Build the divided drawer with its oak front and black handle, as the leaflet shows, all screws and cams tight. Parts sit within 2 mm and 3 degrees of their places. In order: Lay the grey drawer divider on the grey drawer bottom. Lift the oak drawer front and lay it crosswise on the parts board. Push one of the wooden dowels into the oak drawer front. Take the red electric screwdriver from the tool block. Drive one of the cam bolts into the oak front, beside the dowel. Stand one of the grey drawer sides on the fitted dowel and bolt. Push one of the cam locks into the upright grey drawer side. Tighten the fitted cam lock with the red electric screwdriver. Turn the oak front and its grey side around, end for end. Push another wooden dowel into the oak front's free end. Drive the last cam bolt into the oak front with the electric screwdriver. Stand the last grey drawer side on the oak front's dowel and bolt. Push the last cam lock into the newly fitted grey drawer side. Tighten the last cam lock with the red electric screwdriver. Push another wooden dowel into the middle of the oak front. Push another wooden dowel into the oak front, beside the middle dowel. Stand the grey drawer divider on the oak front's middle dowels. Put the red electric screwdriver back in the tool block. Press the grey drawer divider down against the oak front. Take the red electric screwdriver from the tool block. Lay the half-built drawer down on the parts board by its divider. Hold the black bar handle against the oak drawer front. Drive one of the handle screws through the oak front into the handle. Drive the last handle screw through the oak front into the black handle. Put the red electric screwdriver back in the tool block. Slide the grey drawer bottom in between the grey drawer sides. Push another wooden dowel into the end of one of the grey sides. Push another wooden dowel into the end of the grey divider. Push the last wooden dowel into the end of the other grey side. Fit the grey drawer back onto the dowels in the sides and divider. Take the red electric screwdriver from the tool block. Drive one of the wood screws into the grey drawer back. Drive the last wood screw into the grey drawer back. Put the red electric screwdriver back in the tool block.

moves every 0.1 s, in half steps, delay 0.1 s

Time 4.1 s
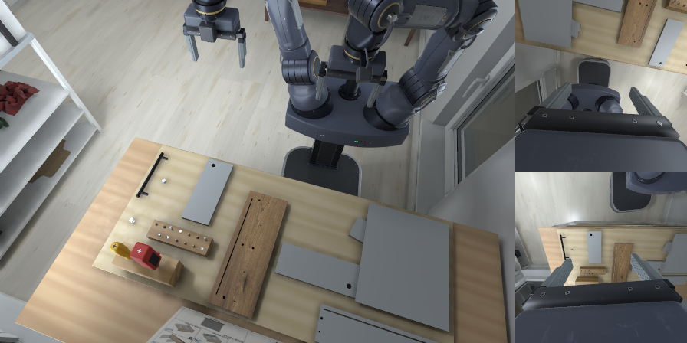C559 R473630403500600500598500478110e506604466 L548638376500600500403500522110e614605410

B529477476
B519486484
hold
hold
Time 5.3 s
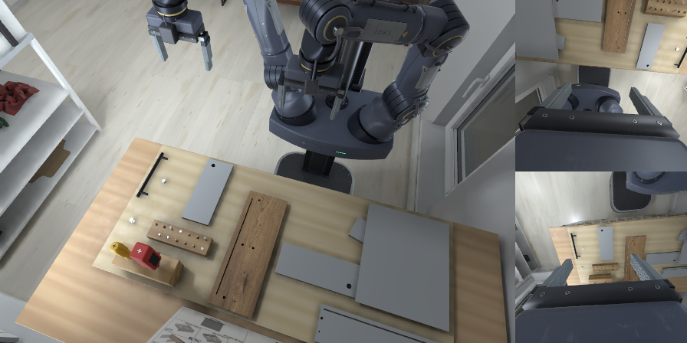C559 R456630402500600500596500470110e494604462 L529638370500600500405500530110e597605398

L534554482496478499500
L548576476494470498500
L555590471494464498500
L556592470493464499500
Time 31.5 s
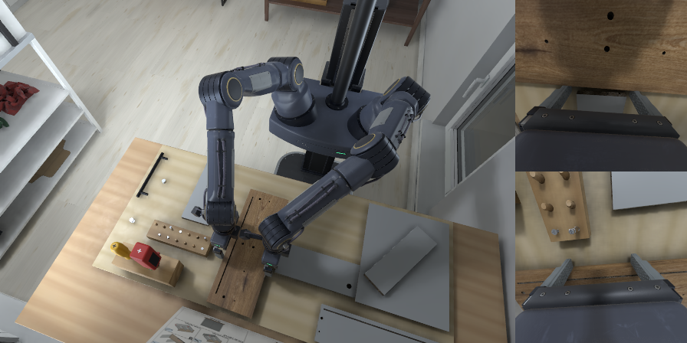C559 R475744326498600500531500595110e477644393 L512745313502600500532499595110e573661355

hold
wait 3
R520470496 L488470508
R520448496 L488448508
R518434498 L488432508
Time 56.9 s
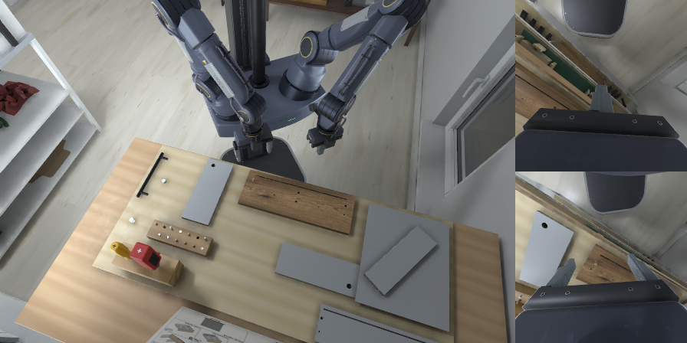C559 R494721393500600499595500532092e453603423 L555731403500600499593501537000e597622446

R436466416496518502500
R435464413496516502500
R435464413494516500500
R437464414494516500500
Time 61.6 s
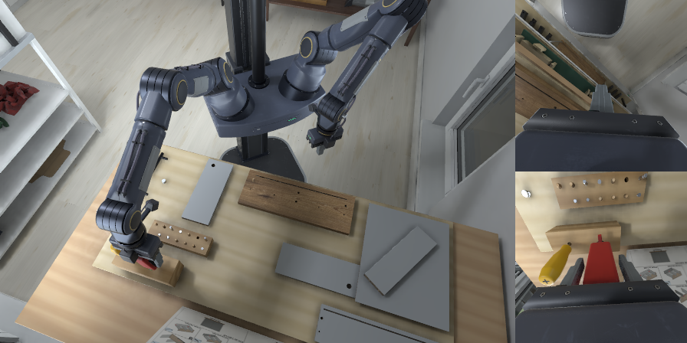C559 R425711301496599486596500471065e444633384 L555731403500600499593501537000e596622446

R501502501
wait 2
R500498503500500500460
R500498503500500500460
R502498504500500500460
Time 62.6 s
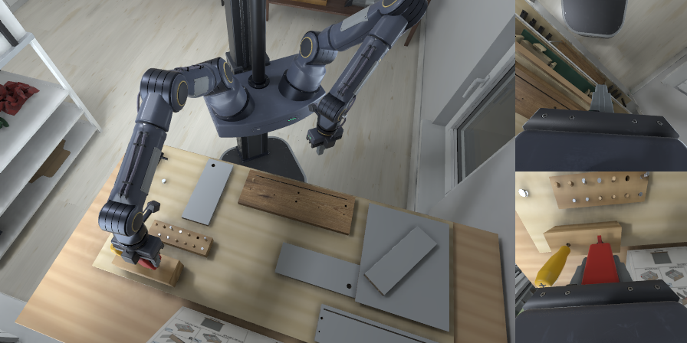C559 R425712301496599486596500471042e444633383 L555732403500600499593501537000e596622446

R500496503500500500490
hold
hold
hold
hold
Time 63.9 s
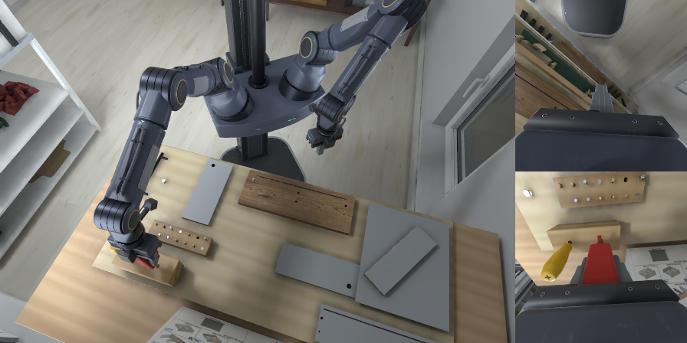C559 R425707301496599486596500471042e444633384 L555731403500600499593501537000e596621446

R504430504
R512436511
R524446518
R542460532
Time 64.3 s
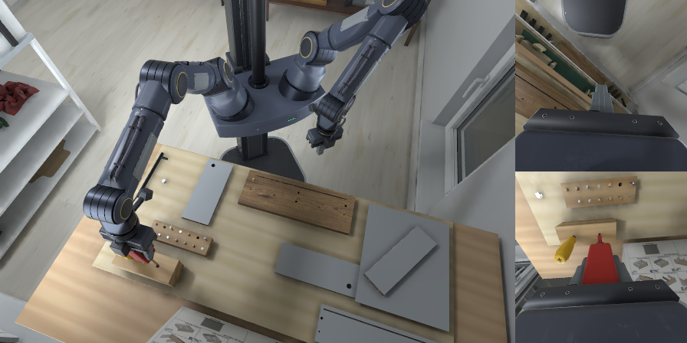C559 R426695302496599486596500471042e445629386 L555731403500600499593500537000e596621446

R558470543
R574478555
R584484562500502500500
R587488564503502500500
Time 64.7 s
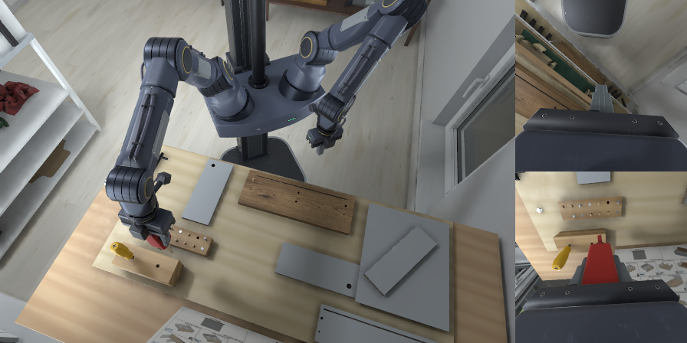C559 R439689311496599486596500471042e449620395 L555732403500600499593500537000e596622446

R582492562
R568500550
R550510540
R528524522
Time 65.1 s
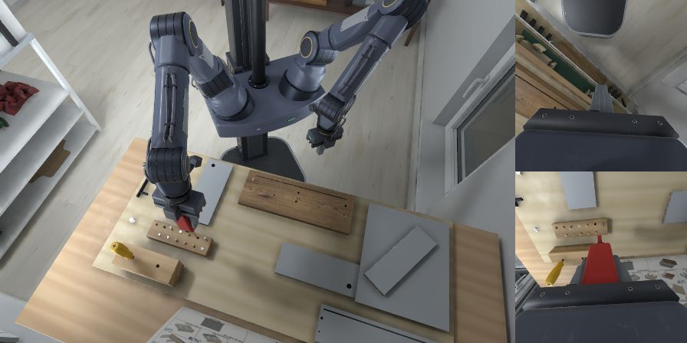C559 R455689321495599487595501470042e452612405 L555731403500600499593501537000e596622446

R510530509
R502522504
R500506503
hold
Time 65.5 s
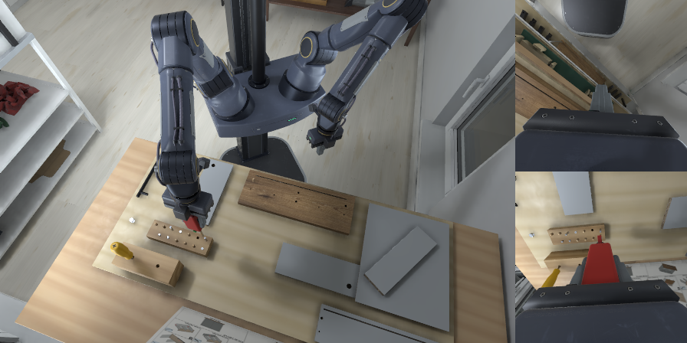C559 R457695323496599487595500470042e453612405 L555732403500600499593501537000e596622446

hold
hold
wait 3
R502506504
R502514504
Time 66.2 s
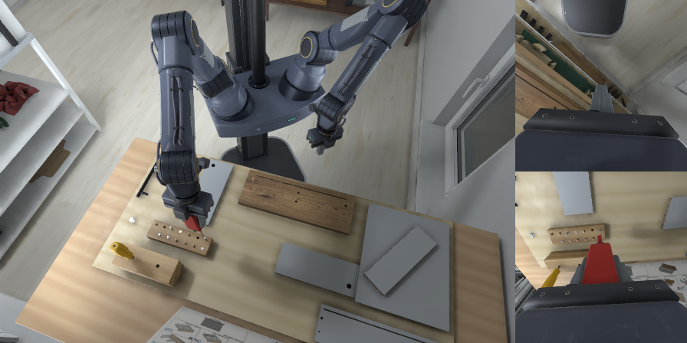C559 R457695323496599487595500470042e453612405 L555731403500600499593501537000e596622446

R500518506
R502516504
R502512504
R500508503
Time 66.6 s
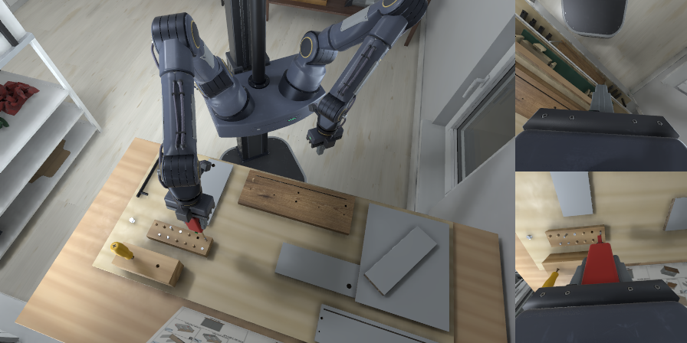C559 R457699323496599487595500470042e454612404 L555731403500600499593501537000e597622446

R500506503
R500506503
hold
R499504504
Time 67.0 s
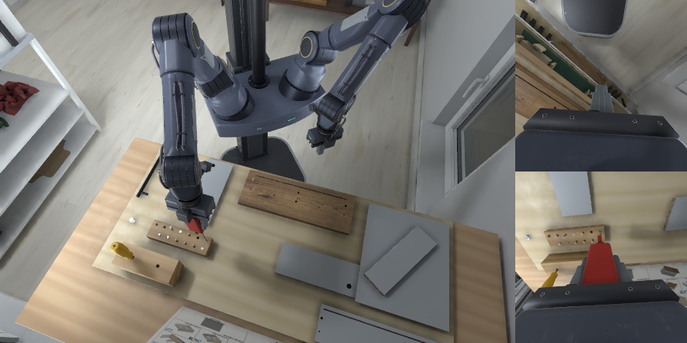C559 R458700323496599486595500470042e454612404 L555731404500600499593501537000e596621446

R499494504
R499484504
R500468503
R500458503
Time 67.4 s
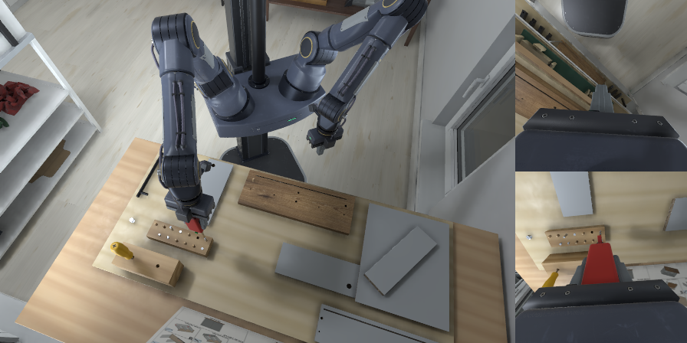C559 R457698323496599487595500470042e454612404 L555732403500600499593501537000e597622446

R500470503
hold
hold
hold
hold
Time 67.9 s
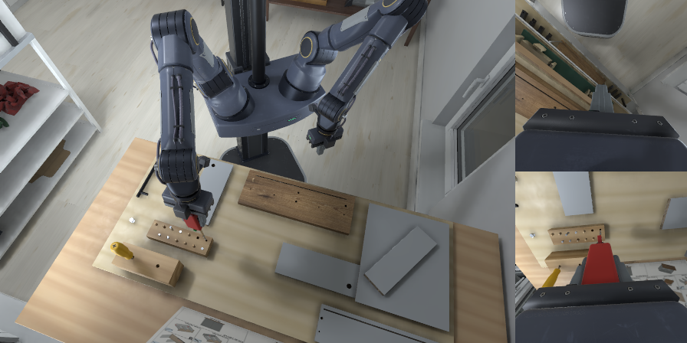C559 R457694323496599487595500470042e453611405 L555731403500600499593501537000e596622446

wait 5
R505478510
R514462520
R531468546
R550488574
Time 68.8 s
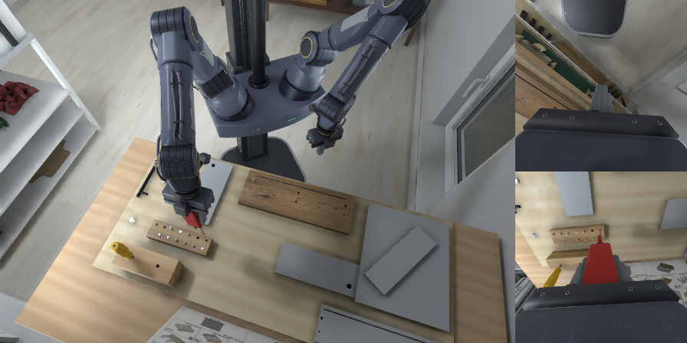C559 R458690325496599487595500470042e453610408 L555732403500600499593501537000e596622446

R560498589
R562500593
R562500596
R562500593
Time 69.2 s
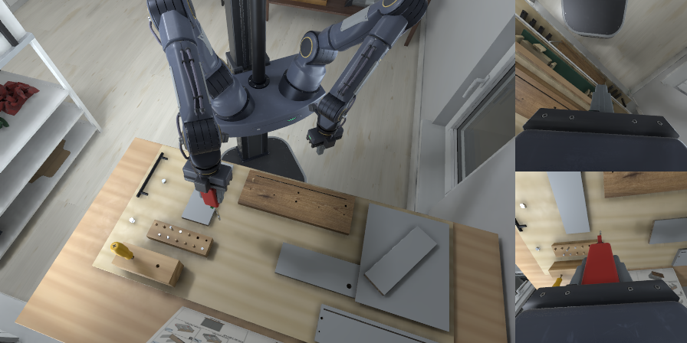C559 R470690341495599486595500470042e450605419 L555731403500600499593501537000e596622446

R562500593
R562502593503500500500
R557504586
R550508576
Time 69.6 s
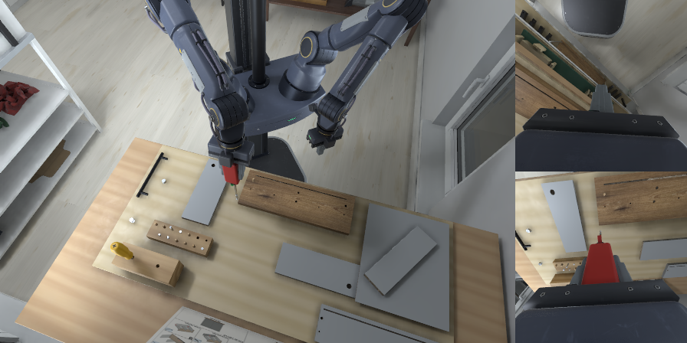C559 R483690359495599487595500470042e447603428 L555732403500600499593501537000e597622446

R536516553
R522522533
R509528516
R502528507
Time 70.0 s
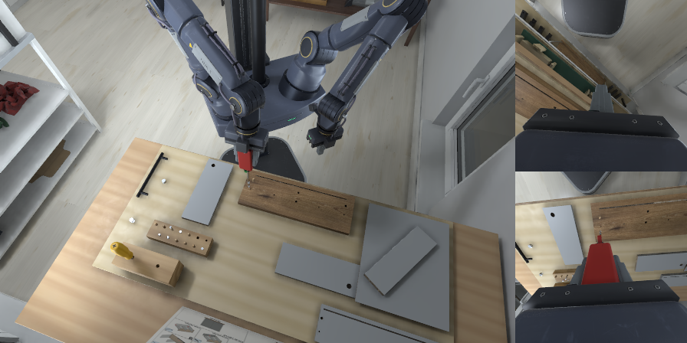C559 R492694371495599488595501470042e447602430 L555731403500600499593501537000e597622446

R497518503
R499506501
hold
R500496503
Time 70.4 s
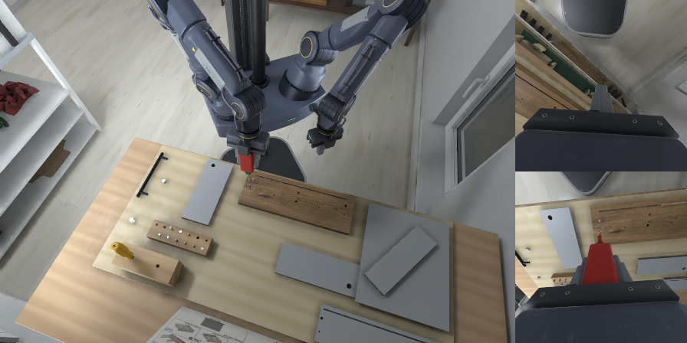C559 R492699371496599488595501470042e448602429 L555732403500600499593501537000e597622446

hold
hold
hold
hold
R499498501
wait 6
R500502503
R500508506
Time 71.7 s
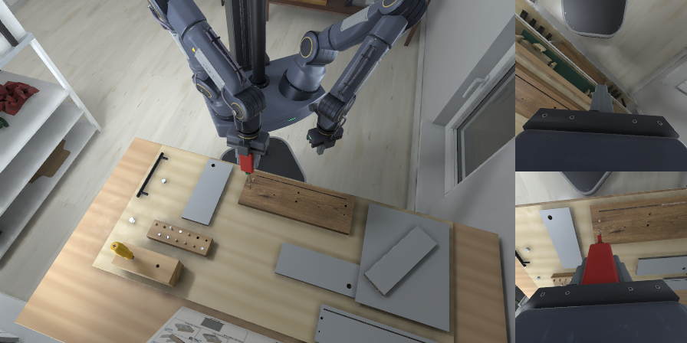C559 R492699371496599488595501470042e448602429 L555732403500600499593501537000e597622446

hold
R500500503
hold
hold
hold
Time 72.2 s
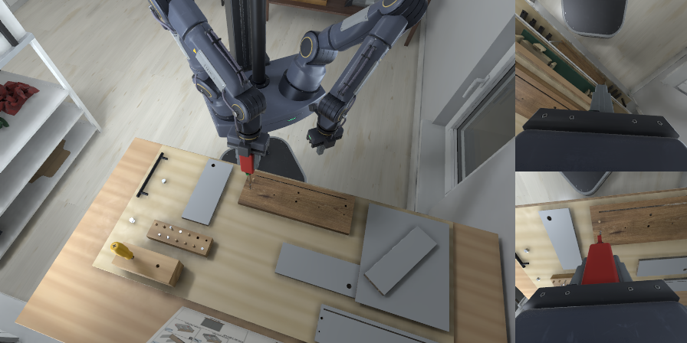C559 R492700371496599488595501470042e449602428 L555732403500600499593501537000e597622446

R500498503
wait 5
R501500501
R501502501
R499504501
R497504503
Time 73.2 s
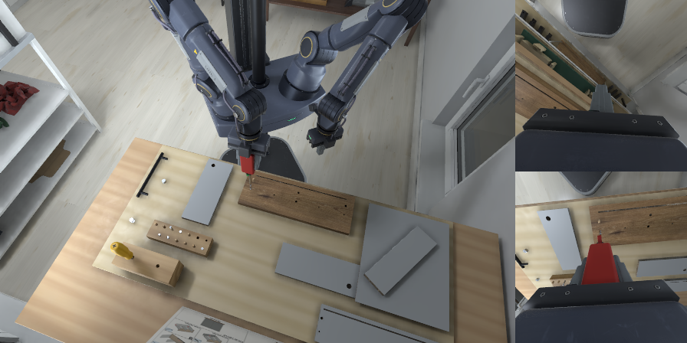C559 R492701371496599488595501470042e449602428 L555732403500600499593501537000e597622446

hold
R500502503
hold
hold
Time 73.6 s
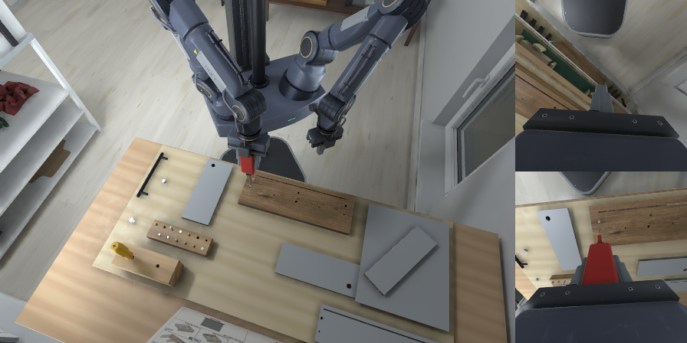C559 R492701371496599487595500470042e449602428 L555732403500600499593501537000e597622446

hold
R499506501
R499510501
hold
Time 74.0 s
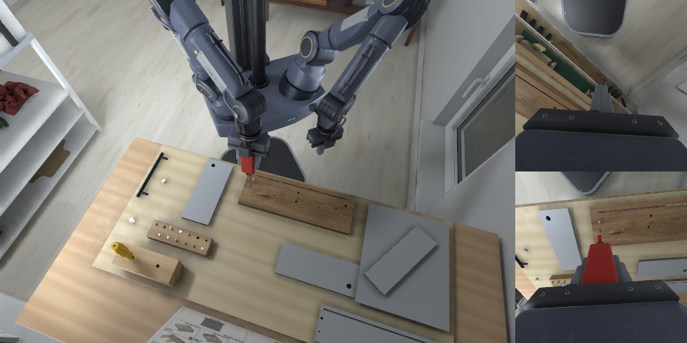C559 R492701371495599488596501471042e450602428 L555731404500600499593501537000e597622446

hold
hold
R497512503
R499516501
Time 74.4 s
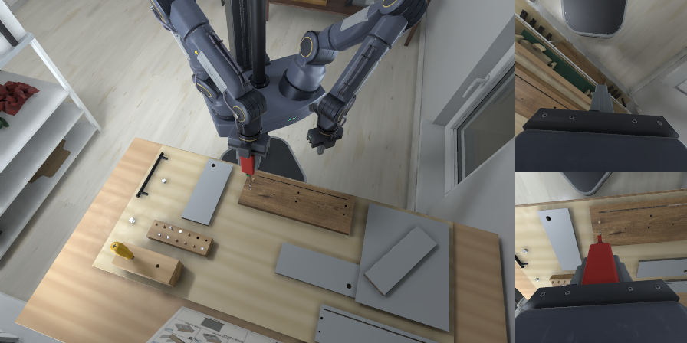C559 R492701371495599488596501471042e450602427 L555732403500600499593501537000e597622446

R499518501
R499522501
hold
hold
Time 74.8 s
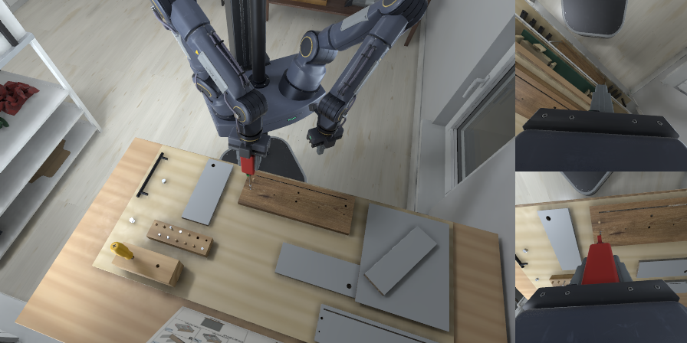C559 R492702371495599488596501471042e450602427 L555732404500600499593501537000e597622446

hold
hold
hold
R497518503
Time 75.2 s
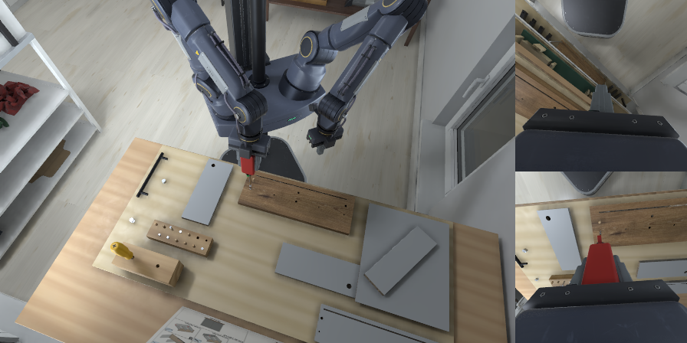C559 R492702371495599488596502471042e450602427 L555732404500600499593501537000e597622446

R497520503
R499520501
R499520501
hold
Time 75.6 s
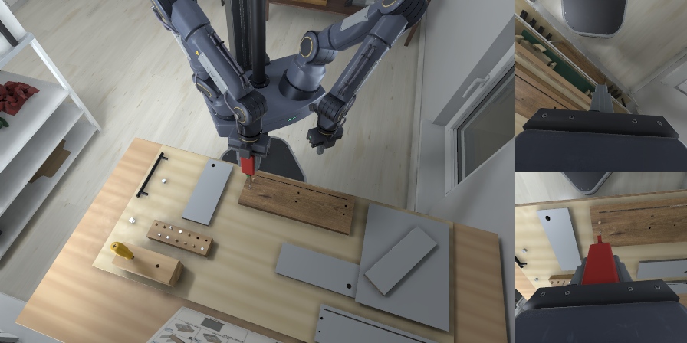C559 R492703371495599488596501471042e451602427 L555731404500600499593501537000e597622446

hold
hold
hold
hold
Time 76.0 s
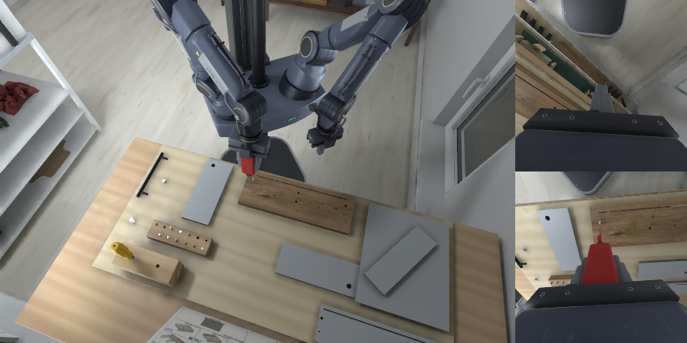C559 R492703371495599488596501472042e451602427 L555732404500600499593501537000e597622446

R499518501
R499520501
R499522501
hold
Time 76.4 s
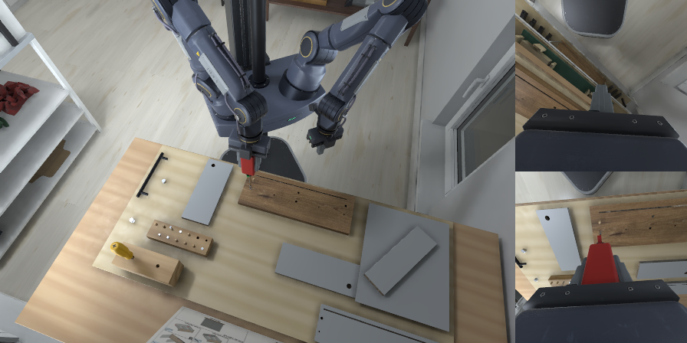C559 R492703371495599488596502472042e451602426 L555731404500600499593501537000e597622446

R497522500
hold
R496522502
hold
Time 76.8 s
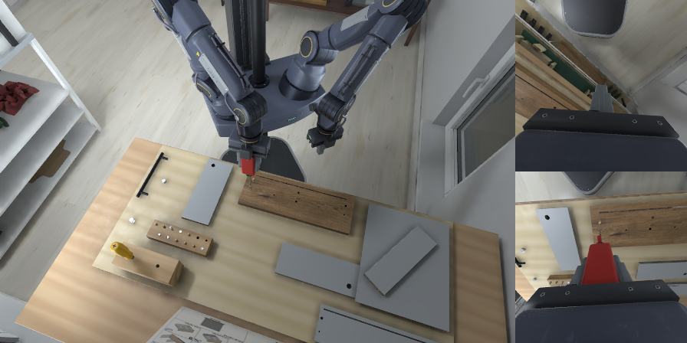C559 R493704371495599488596502473042e451602426 L555731404500600499593501537000e597622446

hold
hold
hold
hold
hold
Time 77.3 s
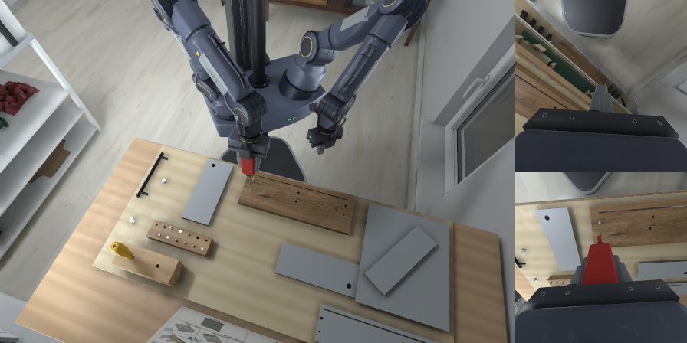C559 R492704371495599488596501472042e451602426 L555731404500600499593501537000e597622446

hold
hold
hold
hold
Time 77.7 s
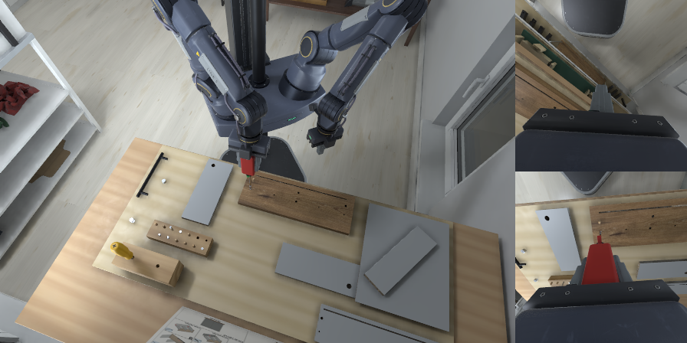C559 R492704371495599488596501472042e451602426 L555731404500600499593501537000e597622446

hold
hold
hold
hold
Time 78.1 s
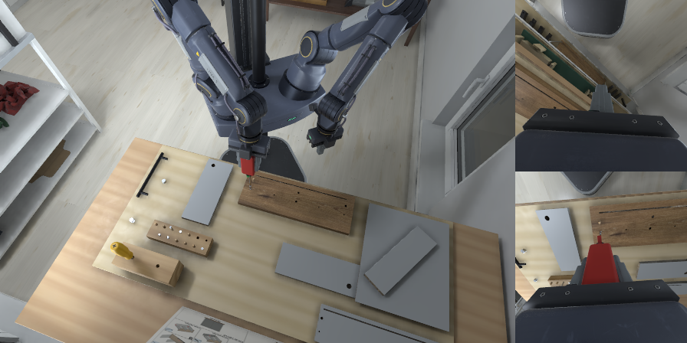C559 R492704371495599488596501472042e451602426 L555731404500600499593501537000e597622446

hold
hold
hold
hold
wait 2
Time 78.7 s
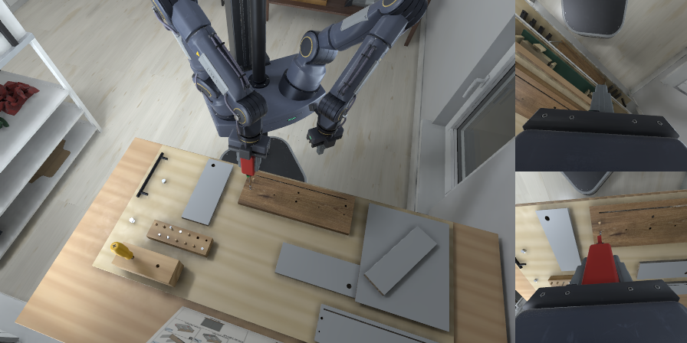C559 R492704372495599488596501472042e451602426 L555731404500600499593501537000e597622446

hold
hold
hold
R497520500
R499512501
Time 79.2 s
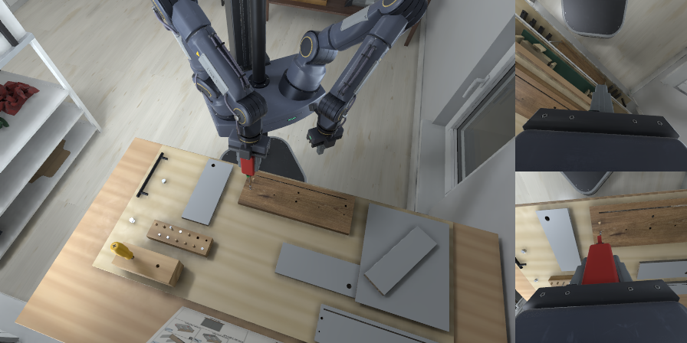C559 R492704372495599488596501471042e451602426 L555731404500600499593501537000e597622446

R499502501500500500500
R499490501
R499474501
R499458501
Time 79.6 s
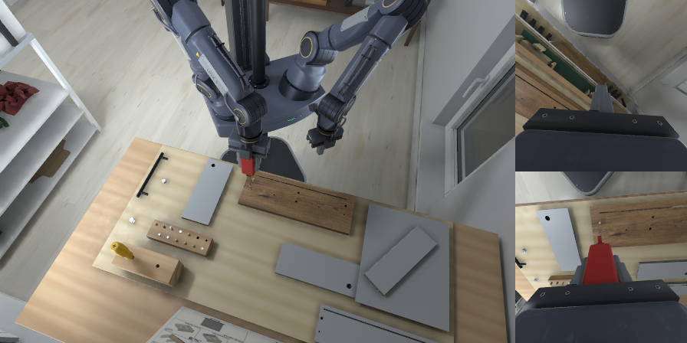C559 R492703371495599488596502472042e451603427 L555732403500600499593501537000e597622446

R500456503
R500472503
R499488501
hold
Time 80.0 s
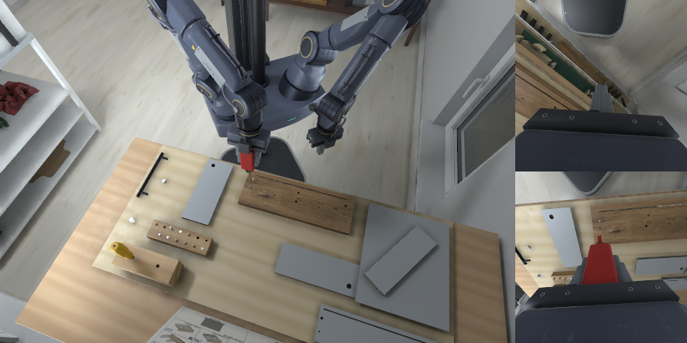C559 R492696371495599488596501472042e447602429 L555731403500600499593501537000e597622446

hold
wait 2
R500500503
hold
hold
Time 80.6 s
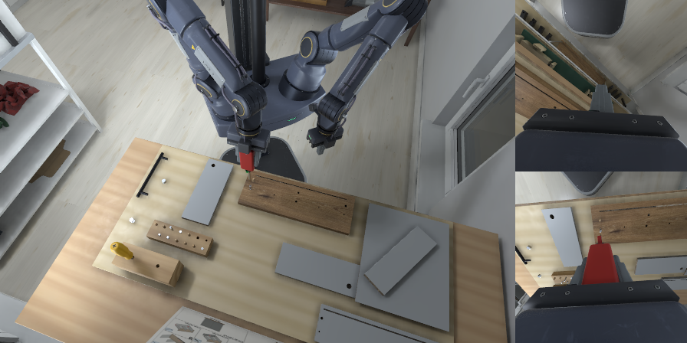C559 R492696371495599488596501472042e447602429 L555731403500600499593501537000e597622446

hold
B500500498
B501500489
B502499476
B503499463
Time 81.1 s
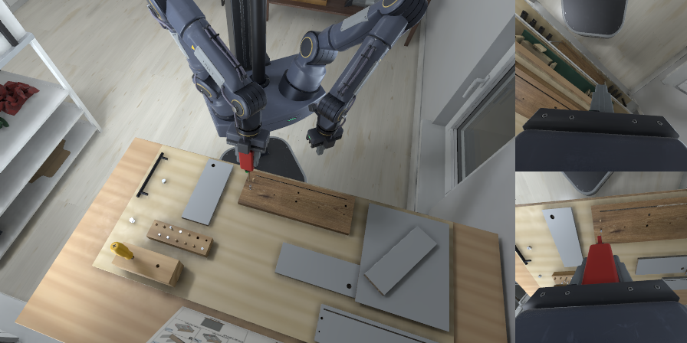C559 R491696371495599488596501471042e447602430 L554731403500600499593501536000e596622445

B503499452
B504499442
B505498433
B506498427
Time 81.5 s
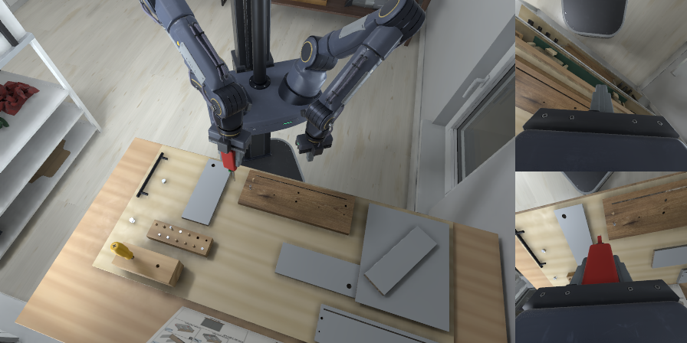C559 R476696372493599489591501458042e440602436 L543731395499600499597501523000e590622432

B506498421
B506498420
B505498421
B505498423
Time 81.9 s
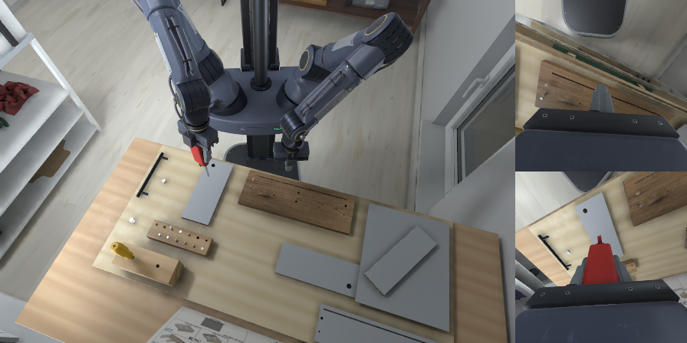C559 R453696378491599491579501439042e432602448 L523732386499600500600501501000e577622411

B505498428
B505498437
B504499445
B503499455
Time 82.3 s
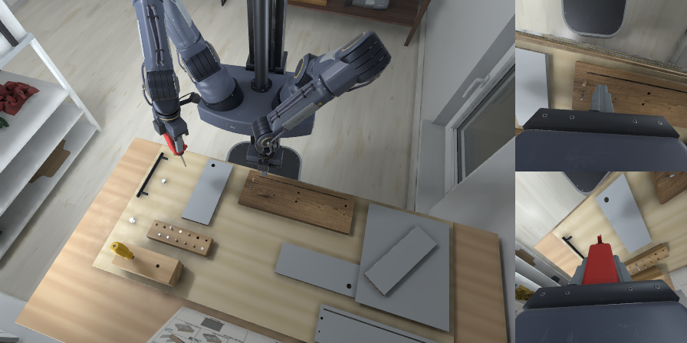C559 R433696388489599493565501424042e426602461 L503731381499600500598501480000e561622395

B502499468
B502499481
hold
hold
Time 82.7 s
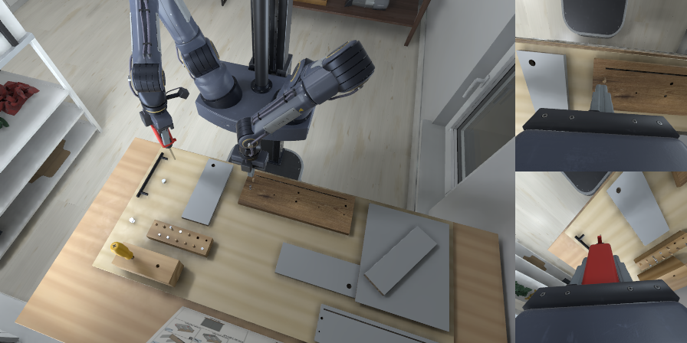C559 R423696395489599494557501418042e425602468 L492731381499600500596500470000e552622388

hold
hold
hold
L490500499504500498540
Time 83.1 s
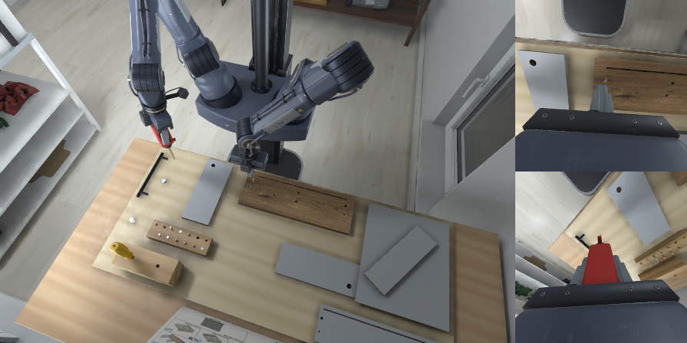C559 R423696395489599494557501418042e425602468 L492731381499600500595501470000e552622388

L479502497511500497540
L460504494521500495540
L447504490528500493540
L438504488532500491540
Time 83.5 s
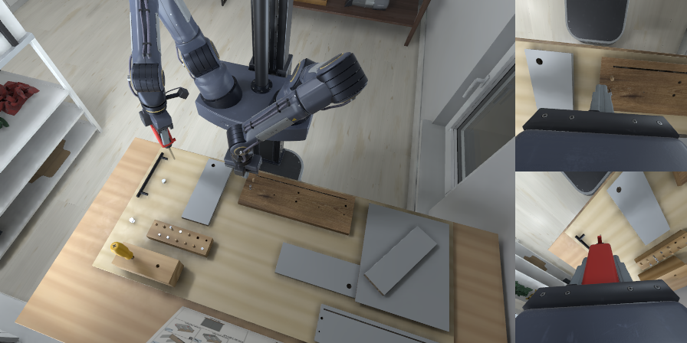C559 R423696395489599494557501418042e425602468 L487732379503599510596500471003e548626384

L436504488533500490540
L437504490533500490540
L436504488534500492540
L436504488534500492540
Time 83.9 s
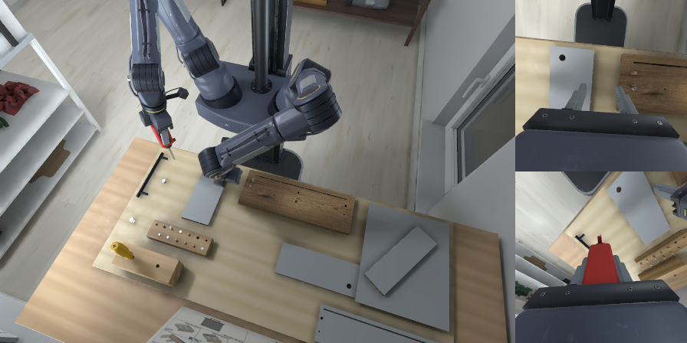C559 R423696395489599494557501418042e425602468 L473733377511594534596500471061e536639373

L434502487535500491540
L437502487532500491527
L441504488529500491500
L458516493521500495500
